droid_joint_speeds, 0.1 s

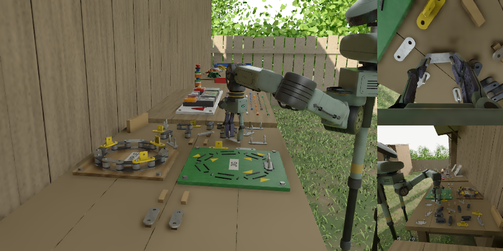R joints -54 110 76 120 66 91 -110, 614 -70 42, 0 0 -100, 66 -75 0, 57. Torso joints 575. Base. Camera 641 1258 412, 12 -96 -25, -99 -12 0

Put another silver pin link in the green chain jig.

[-0.40, 0.12, -0.31, -0.18, -0.23, 0.25, 0.13, 0.59, -0.001, 0.000, 0.000, 0.00]
